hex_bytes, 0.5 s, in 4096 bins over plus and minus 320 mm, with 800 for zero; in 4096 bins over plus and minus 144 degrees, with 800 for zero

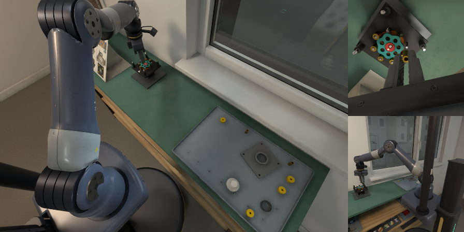R -198 539 665, 0 100 0, 25 0 -97, 11. Base. Camera 691, -6 86 51, 100 7 0

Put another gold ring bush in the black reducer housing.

7FF805817800800800FF6800800800
